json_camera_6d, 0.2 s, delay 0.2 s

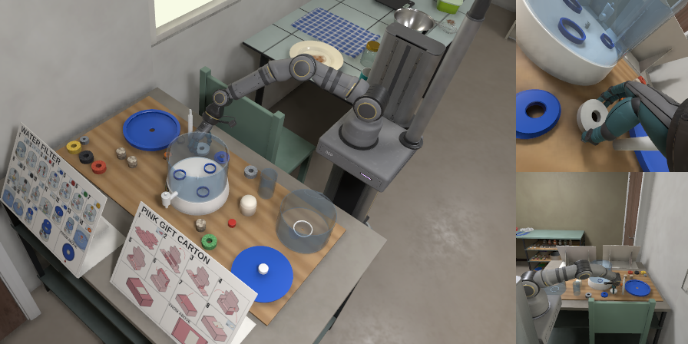R -218 -92 1753, -10 66 75, -75 45 -49, 54, tips 12 2 105, 21 68 106, 5 69 105. Base. Camera 1317, 11 -65 -75
{"arm": {"position": [-0.218, -0.092, 1.753], "rotation": [0.659, 0.608, -0.443, -0.745, 0.449, -0.493], "gripper": 0.054, "thumb": [0.012, 0.002, 0.105], "index": [0.021, 0.068, 0.106], "middle": [0.005, 0.069, 0.105]}, "base": [0.000, 0.000, 0.000]}

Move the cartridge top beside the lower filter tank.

{"arm": {"position": [-0.219, -0.086, 1.760], "rotation": [0.658, 0.612, -0.439, -0.745, 0.445, -0.497], "gripper": 0.039, "thumb": [0.013, 0.011, 0.105], "index": [0.020, 0.061, 0.105], "middle": [0.006, 0.066, 0.104]}, "base": [0.000, 0.000, 0.000]}
